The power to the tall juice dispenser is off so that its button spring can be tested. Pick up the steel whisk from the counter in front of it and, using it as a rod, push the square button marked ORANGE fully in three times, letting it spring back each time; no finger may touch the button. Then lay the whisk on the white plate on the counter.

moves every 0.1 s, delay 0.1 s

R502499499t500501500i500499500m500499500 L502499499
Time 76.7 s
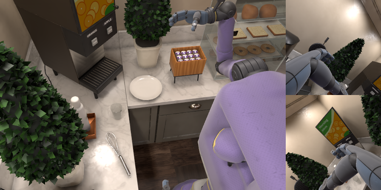C552 R544624436435514425426511566083t517489604i526592607m507592607e608689444 L505646286469511594595505531083t517511604i526408607m507408607e580697217

R499502498501499500500t500511501i500488500m500488500
R495508496503497500500
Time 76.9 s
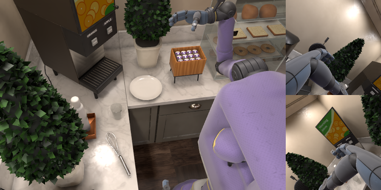C552 R544624436436515425426511566083t517490604i526591607m507591607e608689444 L505646286469512594595505531083t517511604i526408607m507408607e580697217

R490515494506495501500t500515501i500488500m500488500 L501499499
R486521492508494501500t500513500i500489500m500489500
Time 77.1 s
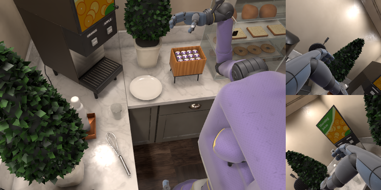C552 R542627435438517424424509564068t517499605i526582607m507582607e608690443 L505646286469512594595505531083t517511604i526408607m507408607e580697217

R482528489510492501500t500513500i500488500m500488500
R478535486512490501500t500506500i500489500m500489500
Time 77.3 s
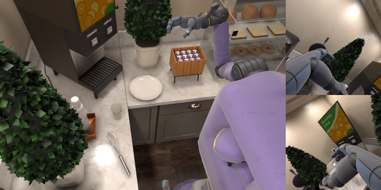C552 R538632434441521422421504561054t517506606i526576607m507576607e608692441 L505646286469512594595504531083t517511604i526408607m507408607e580697217

R476538484514490502500t500505500i500495500m500495500
R476540482515490502500t500503500
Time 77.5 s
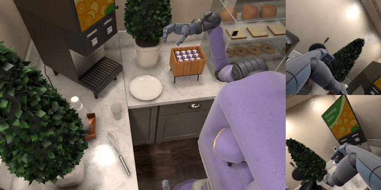C552 R533641431447528420416498555043t517511606i526569607m507569607e608696438 L505646286469512594595504531083t517511604i526408607m507408607e580697217

R476541480515490502500t501512499i500493498m500497499
R477541478514491502500t500502500i500497500m500498500
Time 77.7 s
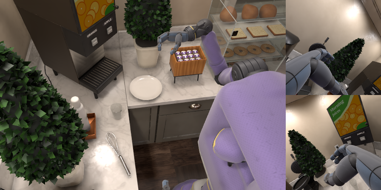C552 R527650427453537420413492548041t517512606i526569607m507569607e608699435 L505646286469512594595504531083t517511604i526408607m507408607e580697217

R479540476514492502500t500509499i500491498m500495499
R480540475514492502500t499495500i500501500m500501500
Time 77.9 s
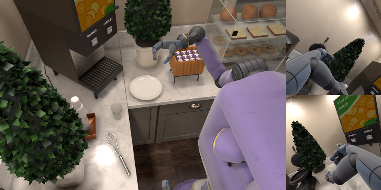C552 R522659422457544421410486541033t517517605i526566606m507566606e607701432 L505646286469512594595505531083t517511604i526408607m507408607e580697217

R481540474515492502500i500502500m500502500
R482540473515492502500
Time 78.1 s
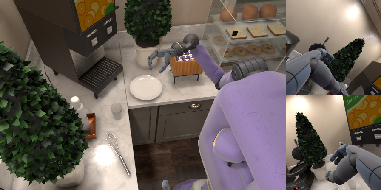C552 R517669417462552424408481533031t517518605i526564606m507564606e608704429 L505646286469512594595505531083t517511604i526408607m507408607e580697217

R483540473514493502500
R483539472514493503500
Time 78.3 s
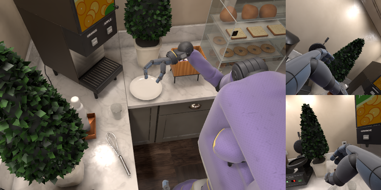C552 R513678411465560428406476525037t516514605i526567606m507567606e607705427 L505646286469512594595504531083t517511604i526408607m507408607e580697217

R484539471515493503500
R484540470515493502500
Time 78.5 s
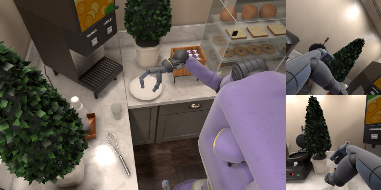C552 R509687406468567433406472518038t516513605i526567606m507567606e607707424 L505646286469512594595504531083t517511604i526408607m507408607e580697217

R485540470514494502500
R485539470514494503500
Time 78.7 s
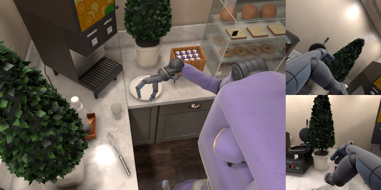C552 R506696399470573439405469510038t516513605i526567606m507567606e606708423 L505646286469512594595504531083t517511604i526408607m507408607e580697217

R485540470515493503500
R486539470515493503500e489508485
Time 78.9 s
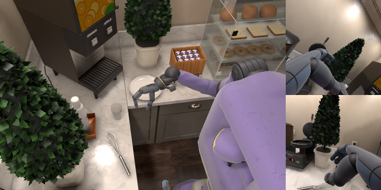C552 R502705393471579446406467502038t516513605i526567606m507567606e605709420 L505646286469512594595504531083t517511604i526408607m507408607e580697217

R486540470514494503500
R486540469514494503500
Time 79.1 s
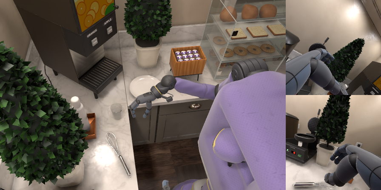C552 R499714387472584453407465493038t516513605i526567606m507567606e602711417 L505646286469512594595504531083t517511604i526408607m507408607e580697217

R487540469515493503500
R487540470515493503500
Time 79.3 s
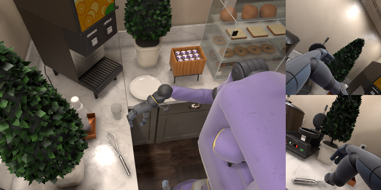C552 R495724381473588461408465485038t516513605i526567606m507567606e600713414 L505646286469512594595504531083t517511604i526408607m507408607e580697217

R487541471515494503500
R486542471515494503500
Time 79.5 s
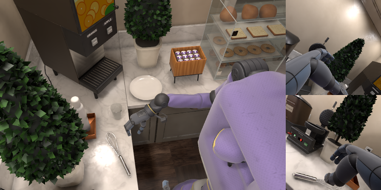C552 R492733375472591470409465476038t516513605i526567606m507567606e597714410 L505646286469512594595504531083t517511604i526408607m507408607e580697217

R487542472514494503500
R487542474514494503500
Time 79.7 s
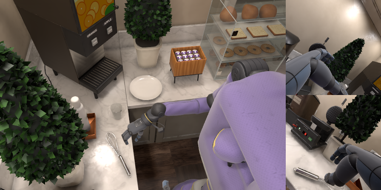C552 R490740370472593477411466470038t516513605i526567606m507567606e593715406 L505646286469512594595504531083t517511604i526408607m507408607e580697217

R488539478513495503500
R489536482511496502500
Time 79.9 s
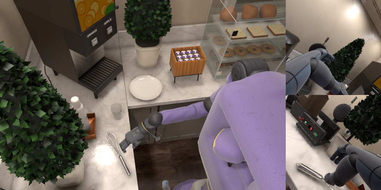C552 R486752364471595488414468461038t516513605i526567606m507567606e589716402 L505646286469512594595504531083t517511604i526408607m507408607e580697217

R491531487509497501500e483499489
R492526493507497501500e483497495
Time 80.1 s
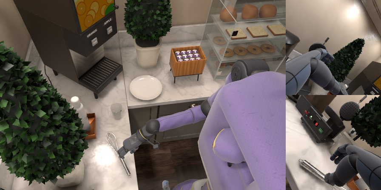C552 R483760361470595494415471456038t516513605i526567606m507567606e586716397 L505646286469511594595504531083t517511604i526408607m507408607e580697217

R494521497505498501500e487498496
R496515498503499501500e491498495
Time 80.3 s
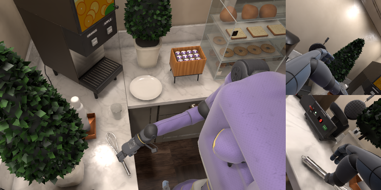C552 R481765360469595498416472453038t516513605i526567606m507567606e582716396 L505646286469511594595504531083t517511604i526408607m507408607e580697217

R498508498
hold
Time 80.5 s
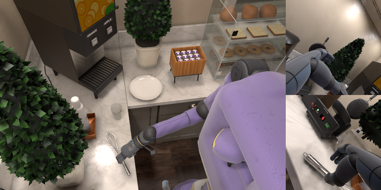C552 R480768359469595500416473452038t516513605i526567606m507567606e580715395 L505646286469511594595504531083t517511604i526408607m507408607e580697217

R501500501
hold
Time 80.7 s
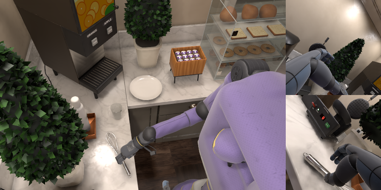C552 R480769359469595500416473452038t516513605i526567606m507567606e580715395 L505646286469511594595505531083t517511604i526408607m507408607e580697217

hold
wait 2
R502497500
